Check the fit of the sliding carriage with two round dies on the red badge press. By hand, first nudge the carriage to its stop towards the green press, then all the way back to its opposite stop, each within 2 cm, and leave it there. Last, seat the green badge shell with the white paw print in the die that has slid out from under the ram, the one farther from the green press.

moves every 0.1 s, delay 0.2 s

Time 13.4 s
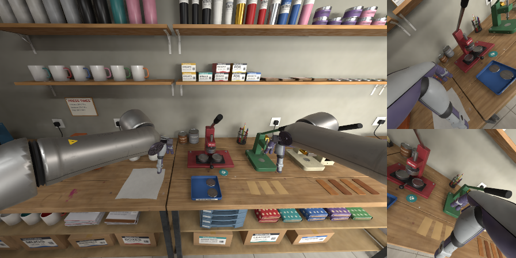C528 R591600364500600500518500598106t516488636i528615637m505616638r482616634 L469597362500600500482501402106t517512636i528385637m506384638r482384634

hold
Rm500498500
Rm500480500r501490502
Rm500458495r504459498
Rm500437476r506432479
Rm500443461r505433459
Rm500466468r503461465
Rr501484475
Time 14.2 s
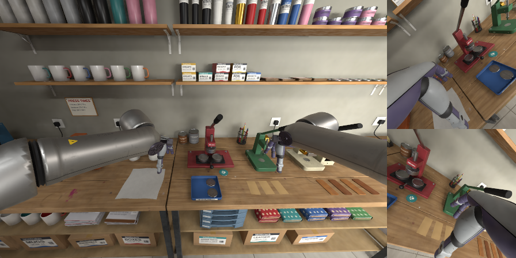C528 R591600364500600500518500598082t516488636i528615637m506558624r487558624 L469597362500600501482501402106t517512636i528385637m505384638r482384634

Rm500497495r500495488
Ri500499500
R493504504501497499500t500506501i499494501r500499497
R482511511502493498500t500511501i499489501
R473516517503488496500t500513501i499487501
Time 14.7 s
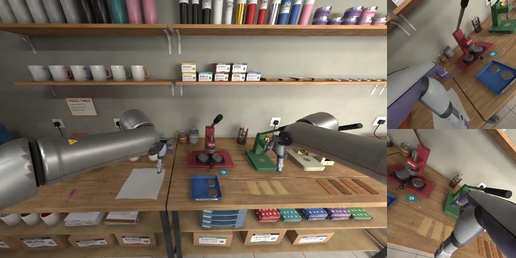C528 R591600365500600500518500598071t517488636i528614638m505536599r489531589 L469597362500600501482501402106t517512636i528385637m506384638r482384634

R468519519504485495500t500512500i499489500
R467519519504483495500t500510498i499490497
R470518518504482495500t500510492i499490491
R472516516505482495500t500511483i499488481
R473516516505482495500t500507486i500495490
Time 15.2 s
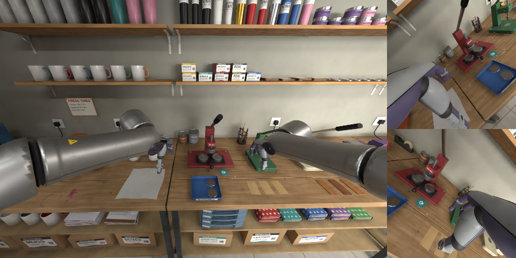C528 R575609375508599507491494599042t517507636i527595637m505536599r489531589 L469597362500600501482501402106t517512636i528385637m506384638r482384634

R473516516505482494500t500503490i500496490
R475515515505483495500t500501499i500498499m500500499r500500499
R475515514505483495500t500507499i499492497m500498496r500499496
R475516515505483495500t500502499i500499500m500500499r500500499
R474515515505482495500t501505497i500496498m500499498r500499498
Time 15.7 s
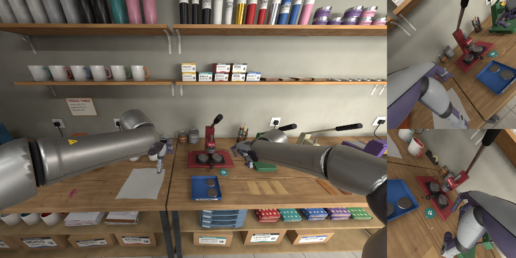C528 R560618385514597521454488588025t517518620i526583621m506536597r489530587 L469597362500600501482501402106t517512636i528385637m506384638r482384634

R475515515505483495500t501507497i500494497m500498495r500499495
R475516515504483494500i500492497
R475517516504482494500t500495500i501505499m500502504r500501504
R473519517505482495500i501508499
R472522519505482495500t499493500m500502505
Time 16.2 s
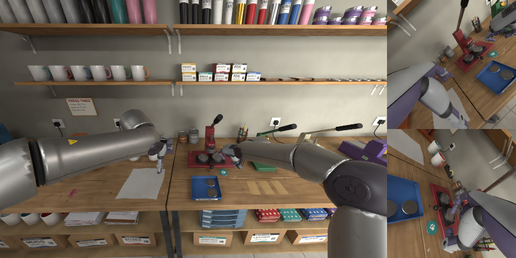C528 R547626393516593533429488570012t518526617i525576618m506534592r489529582 L469597362500600501482501402106t517512636i528385637m506384638r482384634

R472524521504483495500
R472528523504484495500i500501500
R478528521503488496500
R487525517
R495515510501499500500
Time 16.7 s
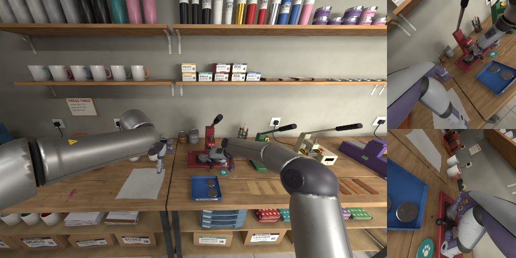C528 R531641406512589544410492542025t517519617i526584617m506536599r489531588 L469597362500600501482501402106t517512636i528385637m505384638r482384634

R499506504
hold
hold
hold
hold
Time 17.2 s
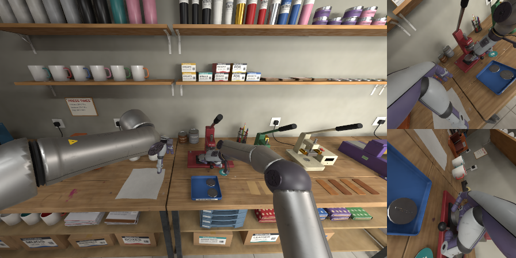C528 R530645409512588545409491541025t517519617i526584617m506536599r489531588 L469597362500600501482501402106t517512636i528385637m506384638r482384634

hold
R501510505t500504499i500497497
R503519510t500509496i499491497
R504522511t500511496i499489498
R503519509t500510497i499490499
R502516508t500510499i499489500
R501511506t500500499i500498499m500500499r500500499
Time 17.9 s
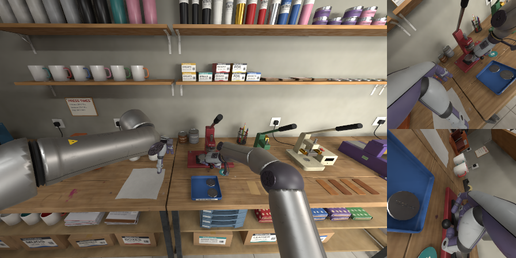C528 R531652413512588545409491541011t517528614i525574615m506536599r489531588 L469597362500600501482501402106t517512636i528385637m505384638r482384634

Rt501501499i500498498m500498495r500499496
R500502501t501504497i500497496r500498495
Ri500495497m500498495r500499495
Rt500507498i499493497m500498495r500499495
R500500500m500498495r500499495
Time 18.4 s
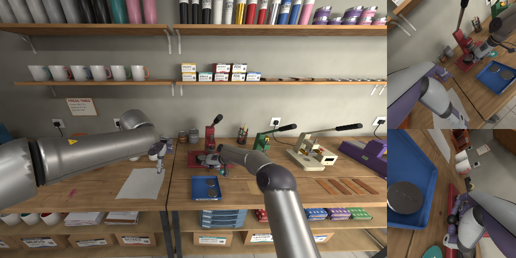C528 R532656415512588545409491541002t518533612i525569612m506534593r489529583 L469597362500600501482501402106t517512636i528385637m505384638r482384634

Rm500498495r500499495
Rm500499495r500499495
Rm500499495r500499495
R501500500m500499495r500500495
R507500501m500499495r500500496
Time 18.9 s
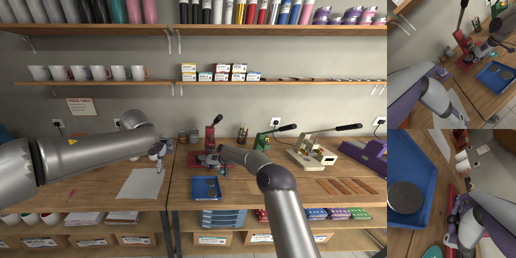C528 R532656415512588545409491541000t517533613i525568613m506532585r489528575 L469597362500600501482501402106t517512636i528385637m505384638r482384634

R514501501
R519500501m500501497r500500498
R521500501
R520500501
R517500501
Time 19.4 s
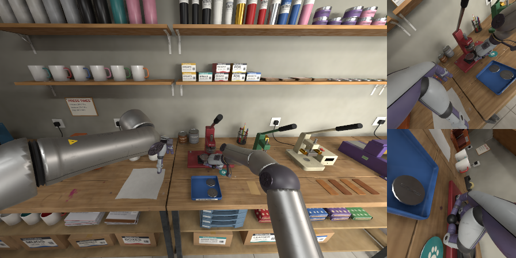C528 R539656415512588545409491541000t517533613i525568613m506532579r489528571 L469597362500600501482501402106t517512636i528385637m505384638r482384634

R512500501
R509501501
R505501500
hold
hold
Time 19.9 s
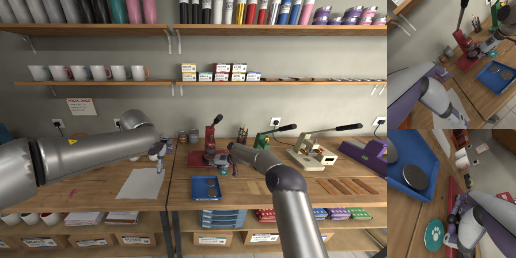C528 R545656415512588545409491541000t517533613i525568613m506532579r489528571 L469597362500600501482501402106t517512636i528385637m506384638r482384634

R491500500
R481500500
R470501500
R466501500
R465500500
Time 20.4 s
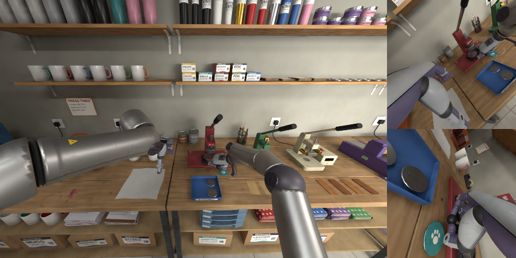C528 R538656415512588545409491541000t517533613i525568613m505532579r489528571 L469597362500600501482501402106t517512636i528385637m505384638r482384634

R466500500
R471500500
R478501500
R483501500
R488500500
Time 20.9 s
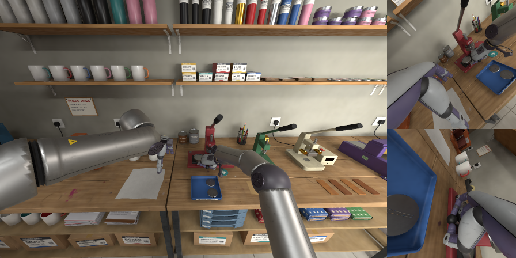C528 R523656414512588545409491541000t517533613i525568613m506532579r489528571 L469597362500600501482501402106t517512636i528385637m506384638r482384634

R494500500
R496501500
hold
hold
R497500500t500504498i500497499
R496498499t500501500i500501500
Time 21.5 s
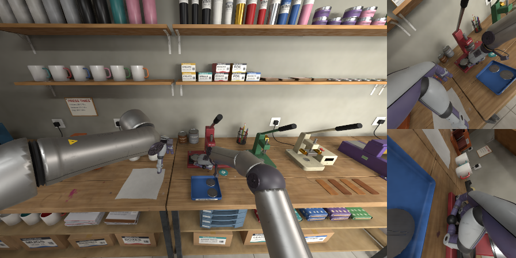C528 R519656414512588545409491541001t517532613i525567613m505532579r489528571 L469597362500600501482501402106t517512636i528385637m505384638r482384634

R496495496t500499500
R496491494499501501500t500498499i500502499
R497485491497502501500t500498499i500503500
R501482489495504502500t500498499i500503500
R510481487492507503500t500494502i501508501m500501508r500500507
R519482488490509504500t500488504i501513504m500502510r500501510 L500500500
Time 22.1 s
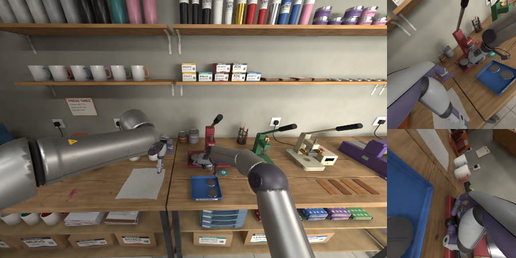C528 R518651411512590542410491543005t517530614i525570613m506532579r489528571 L469597362500600500482501402106t517512636i528385637m506384638r482384634

R527489493488510505500t500485512i501514512m500503510r500501512
R532498499488510505500i500508511m500503510r500502510
R534504503488510505500i500506509m500502508r500502507
R533505504488510505500t500498502i500504504m500501506
R534507504488510505500m500501504r500501502
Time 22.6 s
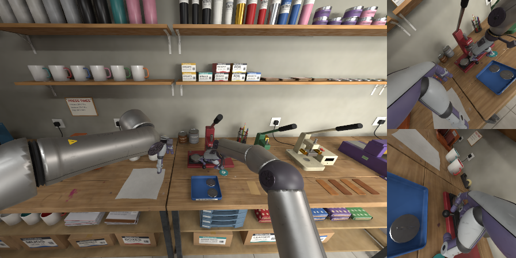C528 R533646407508598520421494561032t517513626i526587626m505536595r489530586 L469597362500600501482501402106t517512636i528385637m506384638r482384634

R535506504488509505500t500500501
R532506504490507504500
R525505503494505503500
R515503502497503501500
hold
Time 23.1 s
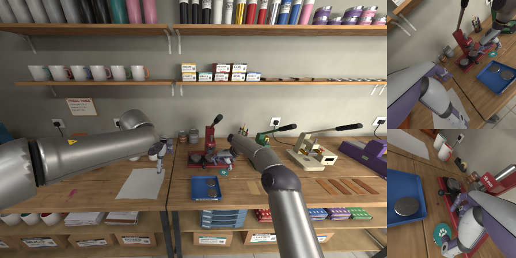C528 R550649407501600500432501573034t517512627i526589628m505536599r489531588 L469597362500600501482501402106t517512636i528385637m505384638r482384634

hold
hold
hold
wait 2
R500510500
R500520500
